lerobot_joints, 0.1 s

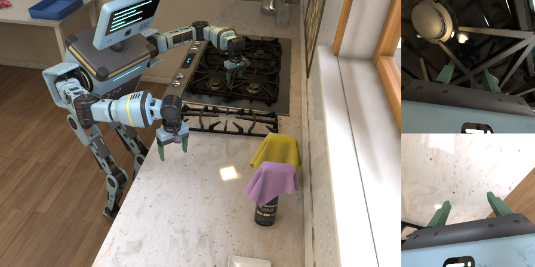R joints 134 26 -96 59 -79 97 -125, 645 -229 97, 0 0 -100, -38 -93 0, 85. L joints 127 77 -91 100 92 -95 -1, 469 478 24, 2 0 -100, -40 -91 -1, 58. Torso joints 372. Base. Camera 1330 -980 997, -47 63 -62, 80 60 1
{"right_j1.pos": 133.9, "right_j2.pos": 25.6, "right_j3.pos": -96.1, "right_j4.pos": 58.6, "right_j5.pos": -79.0, "right_j6.pos": 97.0, "right_j7.pos": -124.8, "right_grip.pos": 77, "left_j1.pos": 126.7, "left_j2.pos": 77.3, "left_j3.pos": -90.9, "left_j4.pos": 100.0, "left_j5.pos": 92.3, "left_j6.pos": -94.8, "left_j7.pos": -1.0, "left_grip.pos": 53, "t1.pos": 371.6, "forward.pos": 0.0, "left.pos": 0.0, "turn_left.pos": 0.0}

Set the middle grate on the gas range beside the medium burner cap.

{"right_j1.pos": 133.8, "right_j2.pos": 25.7, "right_j3.pos": -95.5, "right_j4.pos": 60.4, "right_j5.pos": -78.5, "right_j6.pos": 96.4, "right_j7.pos": -123.0, "right_grip.pos": 62, "left_j1.pos": 127.3, "left_j2.pos": 77.3, "left_j3.pos": -90.2, "left_j4.pos": 100.1, "left_j5.pos": 92.7, "left_j6.pos": -96.0, "left_j7.pos": -1.0, "left_grip.pos": 53, "t1.pos": 371.6, "forward.pos": -0.1, "left.pos": 0.1, "turn_left.pos": 0.0}
